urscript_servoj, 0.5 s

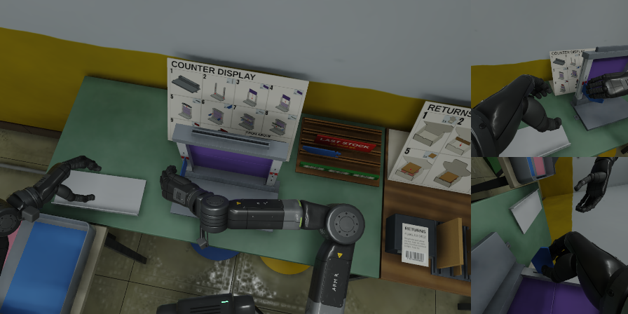R joints 120 18 -86 107 59 -56 6, 553 103 155, 66 -1 -75, 11 99 9, 19, tips 15 30 124, 21 63 125, 4 64 125, -12 65 122, -27 67 110. L joints 128 83 -86 102 123 -56 18, 526 319 235, 9 -66 -75, -96 14 -24, 60, tips 15 -9 124, 21 -84 125, 4 -85 125, -12 -85 122, -28 -87 109. Torso joints 110. Base. Camera 224 -32 1163, 37 -2 -93, -2 -100 2
servoj([2.0959, 0.3126, -1.4989, 1.8593, 1.0322, -0.9819, 0.1088]) # right
rq_move(206) # right
set_thumb([0.015, 0.030, 0.124]) # right
set_index([0.021, 0.063, 0.125]) # right
set_middle([0.004, 0.064, 0.125]) # right
set_ring([-0.012, 0.065, 0.122]) # right
set_little([-0.027, 0.067, 0.110]) # right
servoj([2.2341, 1.4534, -1.4999, 1.7730, 2.1428, -0.9727, 0.3207]) # left
rq_move(94) # left
set_thumb([0.015, -0.009, 0.124]) # left
set_index([0.021, -0.084, 0.125]) # left
set_middle([0.004, -0.085, 0.125]) # left
set_ring([-0.012, -0.085, 0.122]) # left
set_little([-0.028, -0.087, 0.109]) # left
set_torso([0.110])
set_base([0.000, 0.000, 0.0000])

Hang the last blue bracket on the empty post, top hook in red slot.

servoj([2.1642, 0.3069, -1.4784, 1.8404, 1.1178, -0.9976, 0.0880]) # right
rq_move(204) # right
set_thumb([0.015, 0.029, 0.124]) # right
servoj([2.2322, 1.4542, -1.5012, 1.7737, 2.1432, -0.9709, 0.3193]) # left
rq_move(93) # left
set_thumb([0.015, -0.008, 0.124]) # left
set_index([0.021, -0.085, 0.125]) # left
set_little([-0.027, -0.087, 0.109]) # left
set_base([0.000, 0.000, 0.0004])
